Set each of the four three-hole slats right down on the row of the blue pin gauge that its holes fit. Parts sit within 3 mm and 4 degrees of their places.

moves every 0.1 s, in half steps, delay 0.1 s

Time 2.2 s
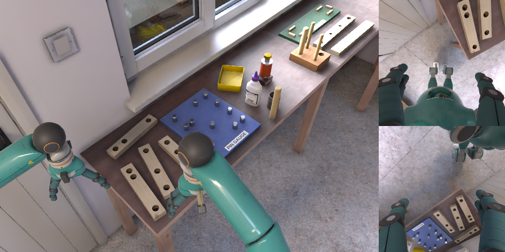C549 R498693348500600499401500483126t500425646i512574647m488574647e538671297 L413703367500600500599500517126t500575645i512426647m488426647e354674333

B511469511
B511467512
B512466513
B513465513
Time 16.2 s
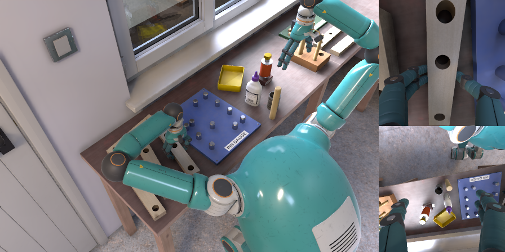C549 R590693495501600500420500440126t500425646i512574647m488574647e649672468 L475772449500600500586500551049t500534646i512468647m488468647e434706387

Lt500495499i500504499m500504499
Lt500484495i500511497m500511497
L500496500t500475491i500519495m500519495
L500484500t500472490i500521494m500521494
L500466502i500523494m500522494
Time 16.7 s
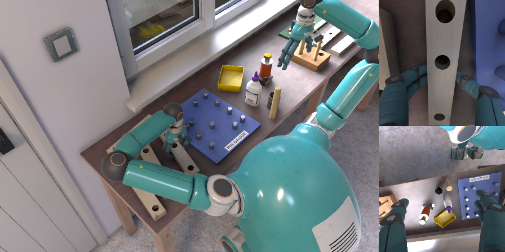C549 R590693495501600500420500440126t500425646i512574647m488574647e649672468 L475771449500600500586500551044t500530645i512469647m488469646e434706387

L499442515
L499422533e515468521
L499430558500510500500e521470544
L499452576500526500500e523482564
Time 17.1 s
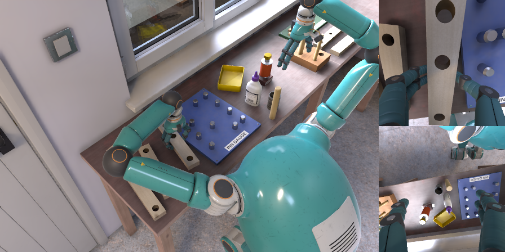C549 R590693495501600500420500440126t500425646i512574647m488574647e649672468 L475757456500600501587500549044t500530645i512469647m488469646e437700391

L499478582498540500500
L499492582500552502500
L505500581500556500500
L508498580500558500500
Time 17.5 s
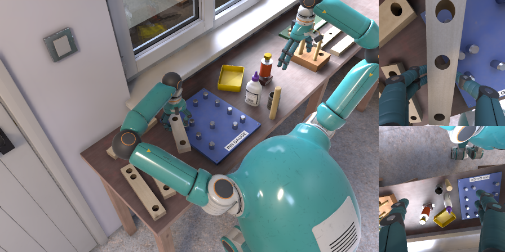C549 R590693495501600500420500440126t500425646i512574647m488574647e649671468 L475754474500600499599500515044t500530645i512469647m488469646e443701407

L515500581502558501500
L518500578502558501500
L524498577500558500500
L528498576500558500500e552506566
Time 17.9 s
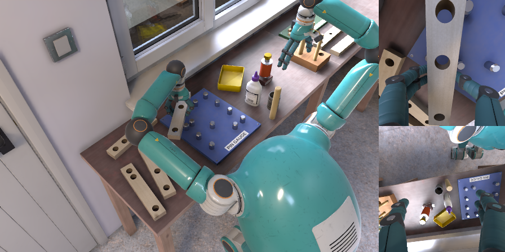C549 R590693495501600500420500440126t500425646i512574647m488574647e649671468 L478753489500600500597500477044t500530645i512469647m488469646e449704419

L532500575502558500500e558502564
L533502572502556501500e559510558
L532506565502548501500e558514554
L527512553500538500500
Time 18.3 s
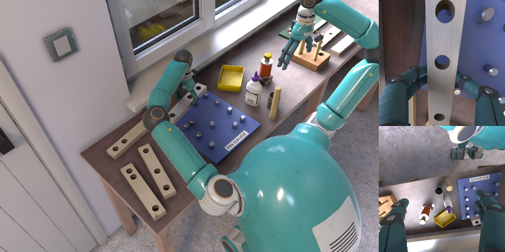C549 R590693495501600500420500440126t500425646i512574647m488574647e649671468 L486754507500600500577500437044t500530645i512469647m488469646e465706436

L517518537500524500500
L509522522
L504516509502502501500
hold
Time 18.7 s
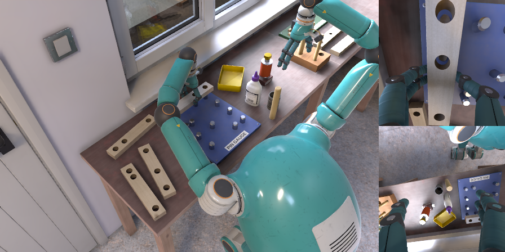C549 R590693495501600500420500440126t500425646i512574647m488574647e649672468 L489758512500600500570500429044t500530645i512469647m488469646e470709440

hold
hold
L500500498
L500506498
L500510498
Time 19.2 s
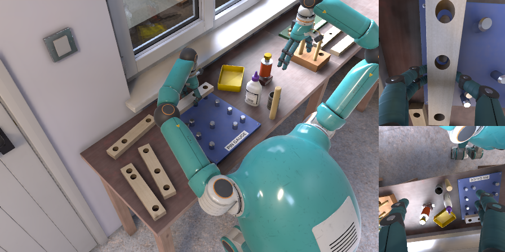C549 R590693495501600500420500440126t500425646i512574647m488574647e649672468 L489758512500600500570500429044t500530645i512469647m488469646e470709440

L500510498
L500510498
L500510500
L500510500
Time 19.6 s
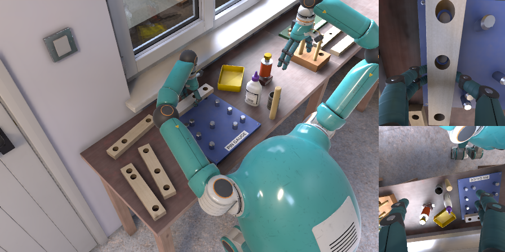C549 R590693495501600500420500440126t500425646i512574647m488574647e649672468 L489761512500600500570500429044t500530645i512469647m488469646e469710440

L502510500
L500510500
L500510500
L500512500
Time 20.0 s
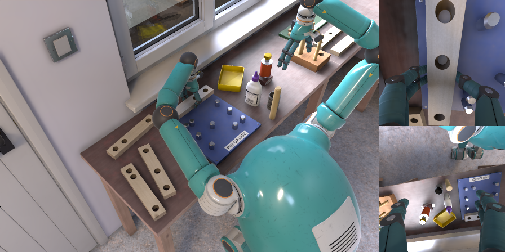C549 R590693495501600500420500440126t500425646i512574647m488574647e649672468 L489763512500600500570501429044t500530645i512469647m488469646e468711440

L500512500
L500510500
L502510500
L502510500
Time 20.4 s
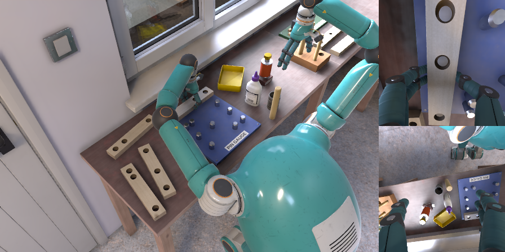C549 R590693495501600500420500440126t500425646i512574647m488574647e649672468 L489765512500600500570500429044t500530645i512469647m488469646e468713440

L500510500
L500510500
L500510500
L500508500t500486497i500512498m500512498
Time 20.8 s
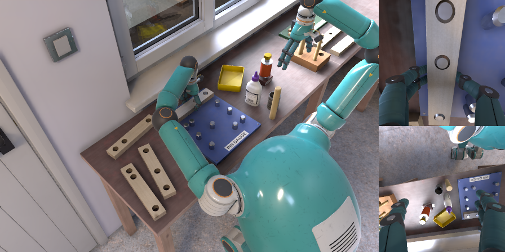C549 R590693495501600500420500440126t500425646i512574647m488574647e649672468 L489768512500600500570500429044t500530645i512469647m488469646e467714440

Lt500501500i500501500m500501500
Lt500502500i500499500m500499500
Lt500502500i500497500m500497500
L500504498t500503500i500497500m500497500
Lt500502500m500497500
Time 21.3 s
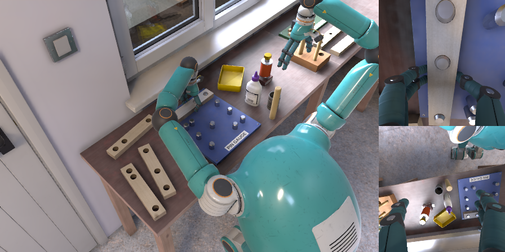C549 R590693495501600500420500440126t500425646i512574647m488574647e649672468 L489768512500600500570501429049t500533645i512467647m488467647e467714440

hold
Lt500501500m500499500
Lt500501500
hold
Lt500501500
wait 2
L500486500
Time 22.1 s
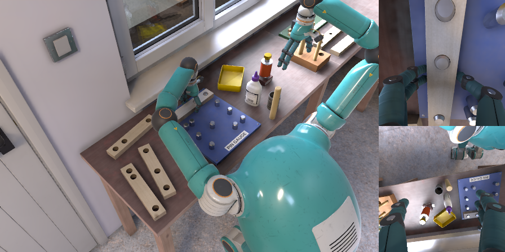C549 R590693495501600500420500440126t500425646i512574647m488574647e649672468 L489769512500600500570500429054t500536645i512465647m488465647e467714440

L498468499
L488448482
L473438463500498498500t500504500i500496500m500496500
L455446439t500505500i500495500
